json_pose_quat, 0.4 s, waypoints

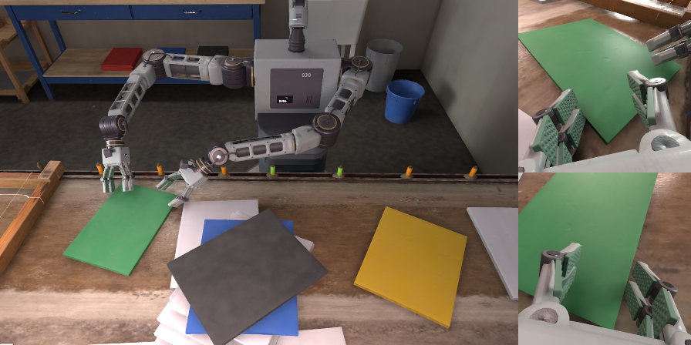R 525 -661 41, 69 9 -72, -14 -96 -25, 71. L 558 -467 45, 40 -77 -49, -73 -60 34, 70. Camera 1432 -109 1000, -72 -3 -69, -3 100 -1
{"right": {"position": [0.525, -0.661, 0.041], "rotation": [0.091, -0.920, 0.113, -0.365], "gripper": 0.071}, "left": {"position": [0.558, -0.467, 0.045], "rotation": [0.340, 0.813, -0.293, 0.370], "gripper": 0.070}}

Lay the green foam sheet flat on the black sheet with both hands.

{"right": {"position": [0.525, -0.660, 0.040], "rotation": [0.098, -0.919, 0.109, -0.365]}, "left": {"position": [0.557, -0.467, 0.043], "rotation": [0.345, 0.811, -0.293, 0.371], "gripper": 0.069}}
